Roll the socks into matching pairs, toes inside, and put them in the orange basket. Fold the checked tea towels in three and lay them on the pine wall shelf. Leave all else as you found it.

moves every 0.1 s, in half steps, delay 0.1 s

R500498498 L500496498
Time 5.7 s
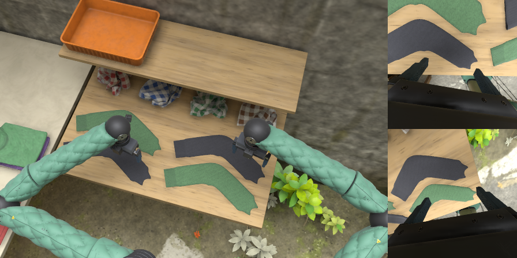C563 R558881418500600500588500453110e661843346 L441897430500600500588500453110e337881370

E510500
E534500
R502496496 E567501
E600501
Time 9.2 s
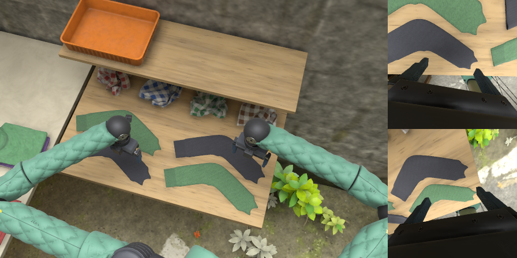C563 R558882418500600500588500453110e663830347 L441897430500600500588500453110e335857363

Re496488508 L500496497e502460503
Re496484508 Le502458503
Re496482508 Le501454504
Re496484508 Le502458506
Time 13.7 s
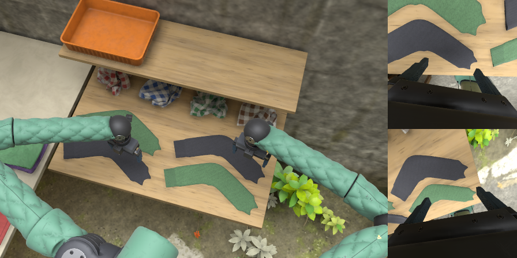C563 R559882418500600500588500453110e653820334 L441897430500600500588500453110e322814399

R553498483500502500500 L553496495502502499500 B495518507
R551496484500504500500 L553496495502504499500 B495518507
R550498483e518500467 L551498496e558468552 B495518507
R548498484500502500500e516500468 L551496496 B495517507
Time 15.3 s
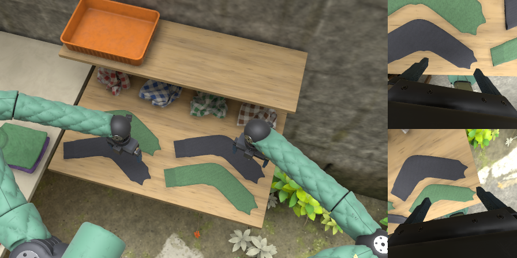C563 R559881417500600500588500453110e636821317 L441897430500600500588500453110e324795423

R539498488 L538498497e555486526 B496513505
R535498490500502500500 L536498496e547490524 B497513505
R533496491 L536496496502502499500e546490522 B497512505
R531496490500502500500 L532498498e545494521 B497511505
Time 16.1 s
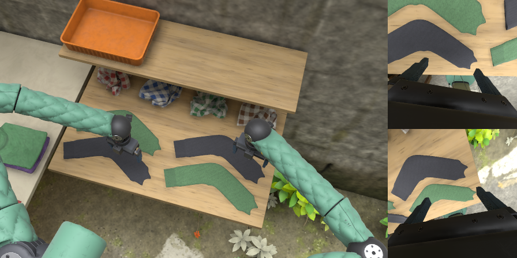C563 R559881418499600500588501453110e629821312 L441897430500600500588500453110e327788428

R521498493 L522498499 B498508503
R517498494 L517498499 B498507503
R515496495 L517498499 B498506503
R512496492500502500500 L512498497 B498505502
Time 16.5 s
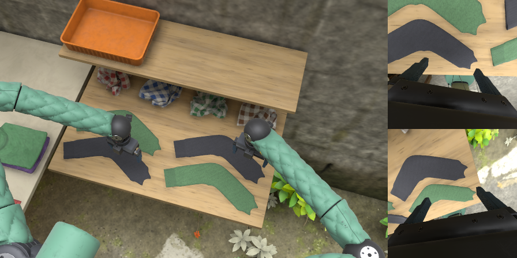C563 R559882418500600499588500453110e626822310 L441897430499600500588500453110e327786429

R508496494 L510498498 B499504501
R506496495 L507498497502502499500 B499504501
R505496498 L505498498
L502498499 B499502501
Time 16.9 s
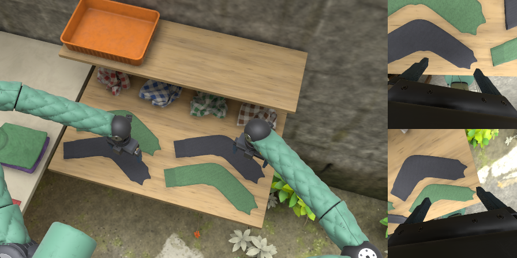C563 R559882417500600499588500452110e624822309 L441897430500600500588501452110e328786430

R499496498 L502496499
hold
R499496498
hold
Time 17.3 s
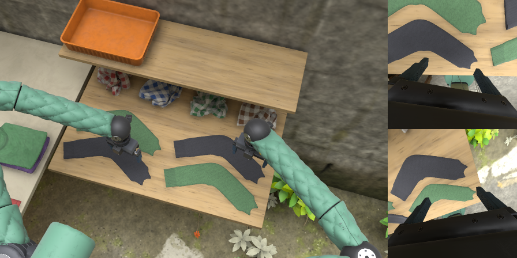C563 R559881417500600499588500452110e623822309 L441897430500600501588501452110e328786430

hold
hold
hold
L494496501
L489494505501498502500
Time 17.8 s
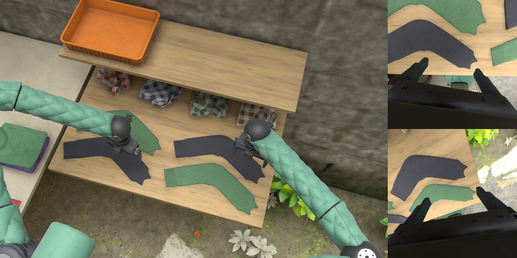C563 R559881417500600499588500452110e624822309 L441897430500600501588501452110e328786430

L484492509503496501500
L479490512503496501500
L472488515503496503500
L465484520503494503500e484486489
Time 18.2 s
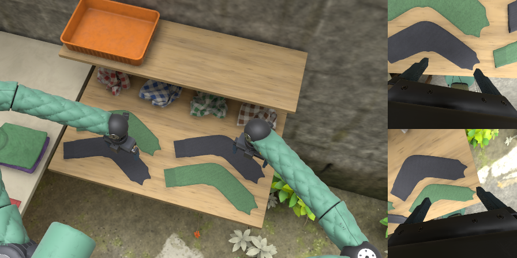C563 R559881417500600499588500452110e624822309 L438895432499600502589502454110e325785429

L459480525505492502500e480482485
L455478526506490504500e475484483
L449478527506490504500e474486481
L442474528506488504500e470482476
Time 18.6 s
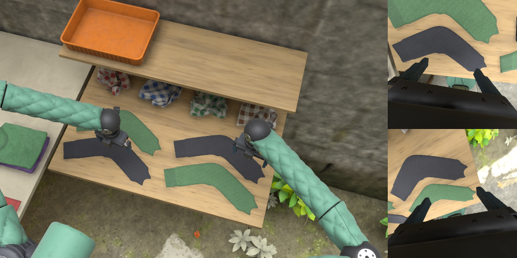C563 R559881417500600499588500452110e624822309 L429892437496600505592506460110e319781424

L437472530507486506500e465480474
L432470530507486506500e463482470
L428468530506486504500e461482467
L424468527508484503500e458484464
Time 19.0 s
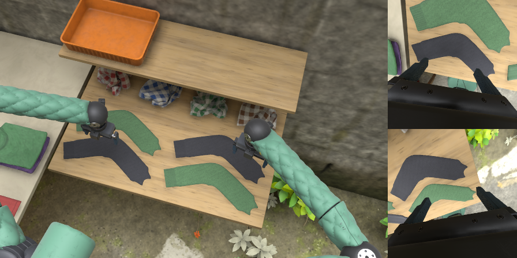C563 R559881417500600499588500452110e624822309 L416886444492599509595510470110e310776417

L422466526508482503500e454484461
L419466525506482504500e454488461
L416466522506482504500e453492457
L416468517506482504500e452494456
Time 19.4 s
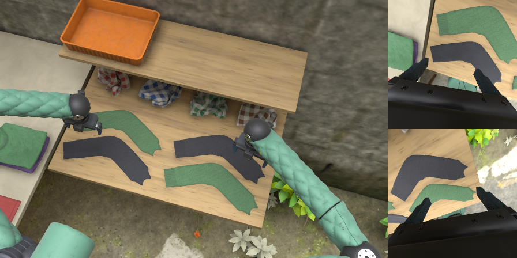C563 R559881417500600499588500452110e624822309 L402880449489599512597513481110e298773407

L416468513505482502500e451496454
L417470510505480502500e454500455
L417472506505480502500e453504453
L418476503504480500500e452510451
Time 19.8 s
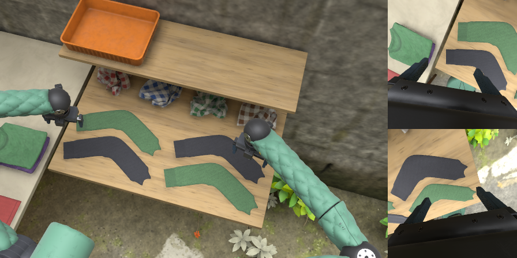C563 R559881417500600499588500452110e624822309 L382874452486598515599515497110e285772395

L421478500504480498500e452512451
L424482496504482498500e456516454
L429484492502482499500e459520457
L432488490501482497500e462524458
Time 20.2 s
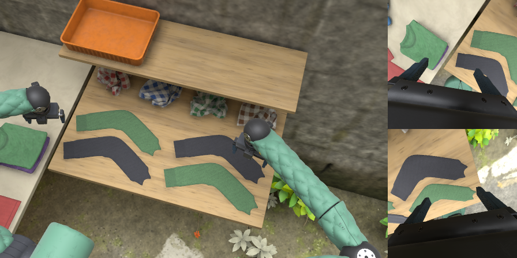C563 R558881417500600499588500452110e624822309 L366870452485598515599513510110e272776382

L438492488500482496500e462530458
L445496485500484496500e466532463
L452500484500486496500e470534467
L458502484499486494500e474534470
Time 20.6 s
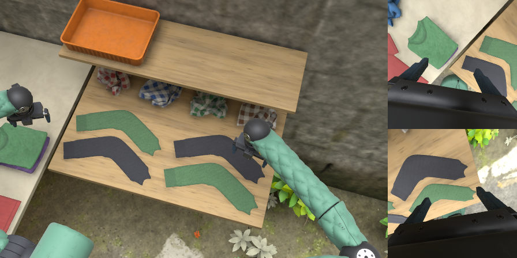C563 R558881417500600499588500452110e623822309 L355869450487598514597510521110e262785370

L464506483499486494500e474536472
L470508482498488495500e480538478
L475510483497490493500e483540481
L481510482497490493500e484538483
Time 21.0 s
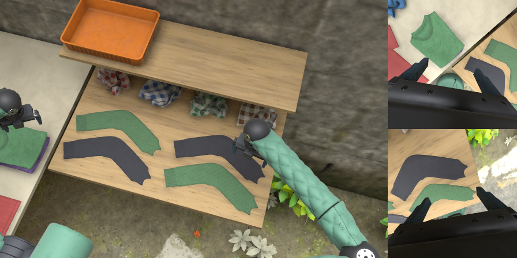C563 R558881417500600499588500452110e623822309 L347871447491599512595505531110e254797362

L486510482498492495500e485538487
L489512481498494495500e491524489
L495514483497494493500e493508490
L500512485499494492500e498504495
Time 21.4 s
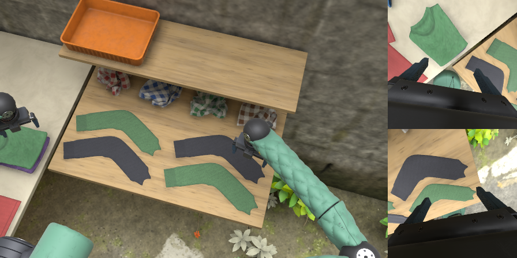C563 R558881418500600499588500452110e623822309 L344875444496599509593500536110e250810358

L502510484498496495500e497516499
L502510486498498495500e499530503
L505512487498498495500e497548503
L507510486499498494500e500556504
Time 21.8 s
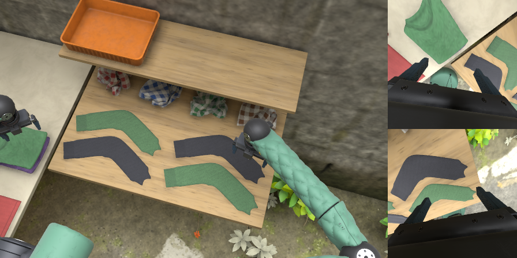C563 R558881417500600499588500452110e623822309 L345877443500600508592497538110e249813356

L507508486498500495500e496558502
L508506488498500495500
L510508489
L509506491500500496500e501572508
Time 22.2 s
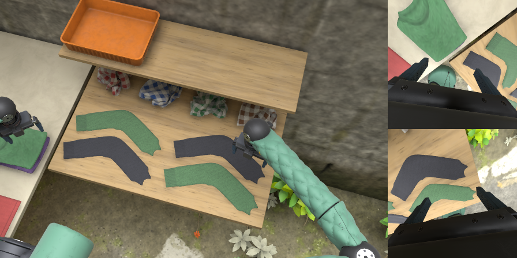C563 R558881417500600499588500452110e623822309 L348880442504600506592494539110e249818356

L507504490500500496500e506554508
L505500491e502554505
L505502491499500498500e504560509
L504500494499500498500
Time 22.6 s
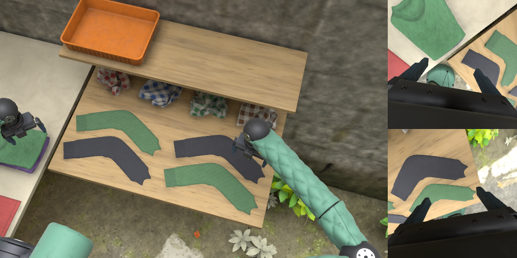C563 R558881418500600499588500452110e623822309 L350881441506600506592492539110e249825357

L503496497
hold
hold
hold
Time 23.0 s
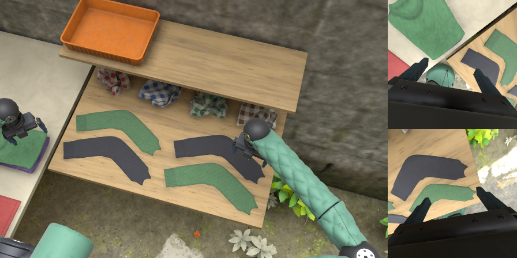C563 R558881418500600499588500452110e623822309 L351882441507600505592491539110e249828358

hold
L500498496
L500500496499500498500
L503502497
L505504496499500498500
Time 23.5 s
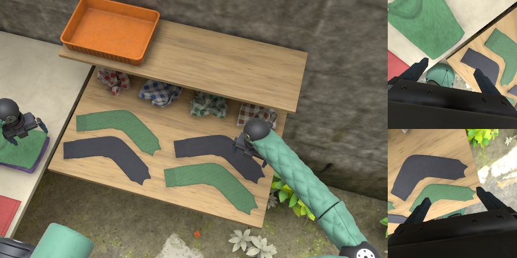C563 R558881418500600499588500452110e623822309 L352882441508600505591491539110e250829358

L507508497498500496500
L510508498498498496500e507546512
L514510498498498496500
L517512499498500495500
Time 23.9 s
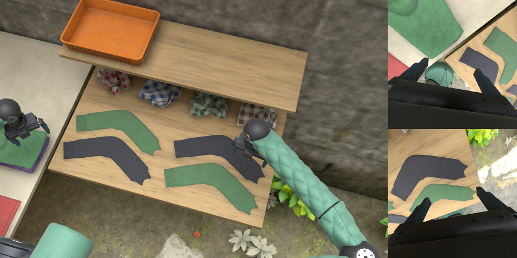C563 R558881418500600499588500452110e623822309 L353884441510599504591489540110e250834359

L521516497498500495500e515560520
L524516500498500495500e517554523
L529514500498502495500e521556528
L536516502497502493500e524564531
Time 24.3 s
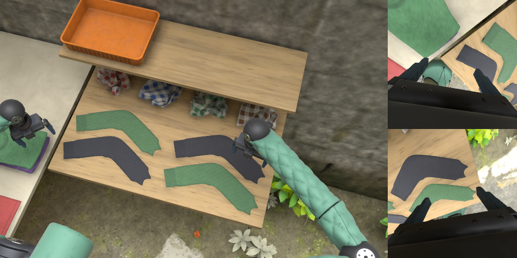C563 R558881418500600499588500452110e623822309 L358887442514599502591487540110e252841361

L540516502497502493500e525562533
L545516502497502493500e529560535
L549516502497504493500e532560538
L554516503497504493500e536556543
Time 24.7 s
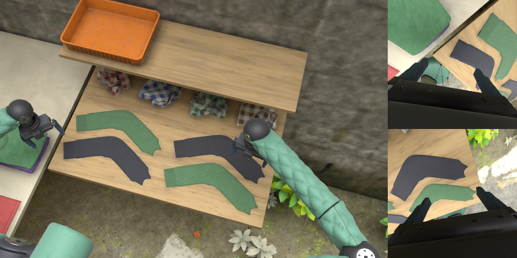C563 R558881418500600499588500452110e623822309 L367892443519598498590483539110e256850366

L560516502498504495500e541554549
L564512502498506495500e545550552
L569510502498508495500e548548555
L572510501496508495500e550540559
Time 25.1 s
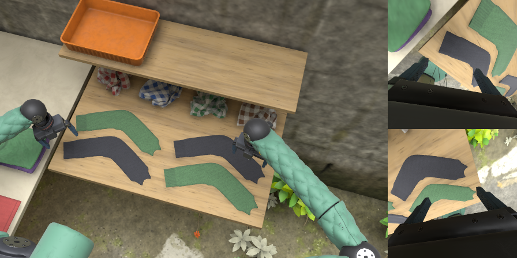C563 R558881418500600499588500452110e623822309 L380896444523597495591480536110e262859375

L576508499496508495500e556538563
L578502498498510496500e558534562
L582500497498512496500e561528565
L582500497499512498500e561520565
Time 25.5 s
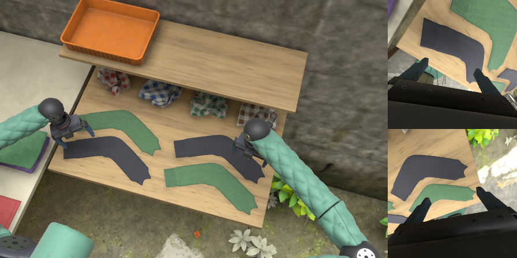C563 R558881418500600499588500452110e623822309 L396897444525596491593478530110e272866386

L583498496499512498500e564516566
L583494494500512500500e567510567
L579492491501512502500e568504566
L579490491503512503500e570498565
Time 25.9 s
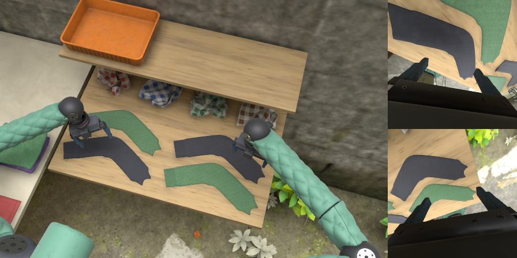C563 R559881418500600499588500452110e623822309 L413897444524596488595478522110e284868399

L575490491503512503500e569492562
L576488488503514503500e571486563
L571488488502512505500e570480561
L567486488504512505500e568478555
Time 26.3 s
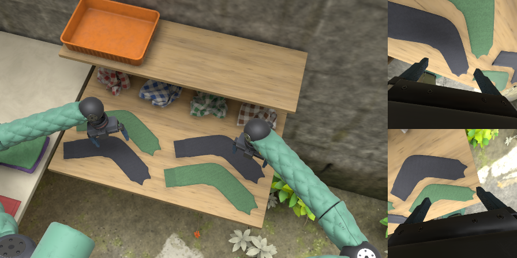C563 R559881417500600499588500452110e624822309 L427896442521597488597481513110e297866412

L561486489505512507500e564476551
L558486488505512507500e566470550
L553488487505510507500e564468546
L547488488505510507500e562468541
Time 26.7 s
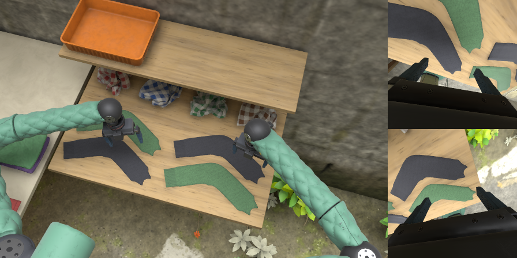C563 R559881417500600499588500452110e624822309 L441894440515598489599485504110e310860423

L541488489508510508500e557468536
L539486489508510508500e557466534
L535488491505508507500e550466530
L529490492505506507500e546470526
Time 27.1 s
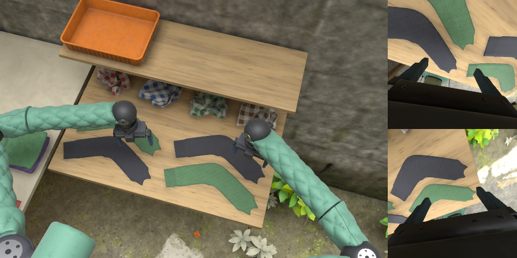C563 R559881417500600499588500452110e624822309 L452892438508599494600492496110e321852430

L525490493507506506500e545474522
L521492493507506506500e541476519
L517492495504504505500e538478516
L514492496504504505500e528478514
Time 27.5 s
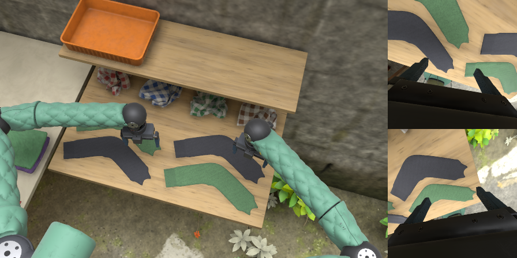C563 R559881417500600499588500452110e624822309 L457891437504600497600496492110e329845435

L512494497503504503500e529484511
L509494496503502503500e524490509
Le518494507
L501496497501500502500
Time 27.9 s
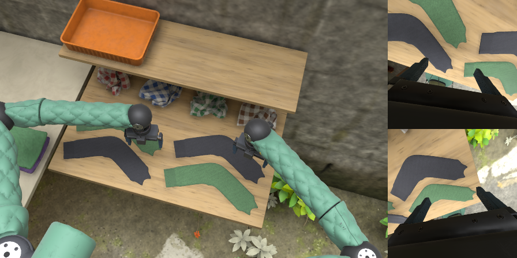C563 R559881417500600499588500452110e624822309 L460890437501600499599499489110e334841437

hold
hold
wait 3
L497496497
L497494497
